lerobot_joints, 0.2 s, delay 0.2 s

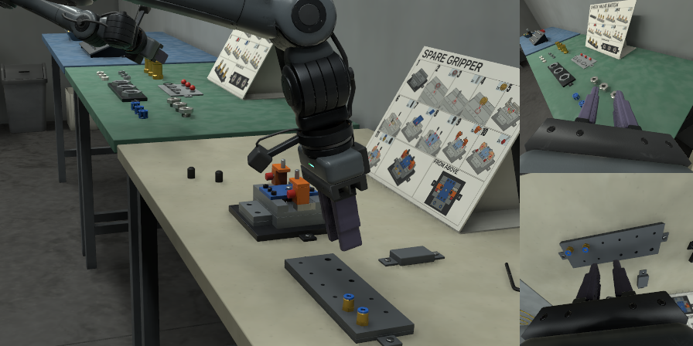R joints 103 71 -121 63 -61 14 85, 505 -655 102, 24 1 -97, -1 100 1, 26. L joints 48 76 -76 124 17 -95 -107, 496 476 190, 57 73 -38, 66 -69 -32, 29. Torso joints 437. Base. Camera 91 -1489 455, 32 90 -28, 94 -33 2
{"right_j1.pos": 102.9, "right_j2.pos": 71.3, "right_j3.pos": -121.0, "right_j4.pos": 63.4, "right_j5.pos": -61.1, "right_j6.pos": 14.0, "right_j7.pos": 85.5, "right_grip.pos": 27, "left_j1.pos": 48.4, "left_j2.pos": 76.2, "left_j3.pos": -76.2, "left_j4.pos": 124.4, "left_j5.pos": 17.1, "left_j6.pos": -94.7, "left_j7.pos": -107.5, "left_grip.pos": 31, "t1.pos": 437.2, "forward.pos": 0.0, "left.pos": 0.0, "turn_left.pos": 0.0}

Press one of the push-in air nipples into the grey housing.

{"right_j1.pos": 94.5, "right_j2.pos": 65.3, "right_j3.pos": -122.5, "right_j4.pos": 48.7, "right_j5.pos": -56.4, "right_j6.pos": 22.3, "right_j7.pos": 81.0, "right_grip.pos": 27, "left_j1.pos": 48.4, "left_j2.pos": 76.2, "left_j3.pos": -76.2, "left_j4.pos": 124.4, "left_j5.pos": 17.1, "left_j6.pos": -94.7, "left_j7.pos": -107.6, "left_grip.pos": 31, "t1.pos": 437.2, "forward.pos": 0.0, "left.pos": 0.0, "turn_left.pos": 0.0}
